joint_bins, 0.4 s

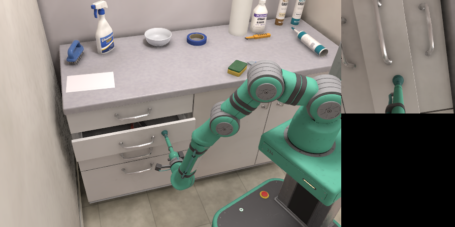R joints 43 78 60 28 -145 101 45, 287 -586 594, -31 -95 0, 0 0 100, 40. Torso joints 534. Camera 925 406 1713, -43 -63 -65, -83 56 1

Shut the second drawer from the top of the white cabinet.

141 133 127 114 121 118 125 255 128
